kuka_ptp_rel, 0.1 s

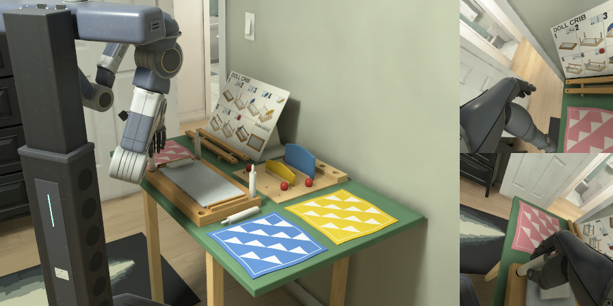R joints 22 -23 -45 118 -4 -65 -17, 318 -11 110, -2 3 -100, 84 55 1, 14, tips 16 31 124, 21 61 126, 4 60 125, -13 54 121, -28 56 109. L joints -9 49 -5 91 -5 -102 11, 583 111 336, 2 1 -100, -100 -1 -2, 96, tips 15 12 123, 21 -106 124, 4 -106 125, -13 -107 122, -28 -104 102. Torso joints 632. Base. Camera -1029 -873 783, 85 35 -40, 38 -93 0

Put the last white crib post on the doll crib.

R: PTP_REL {A1 0.00, A2 0.02, A3 0.15, A4 -0.30, A5 0.14, A6 0.29, A7 -0.12}
R: GRIP(0.2)
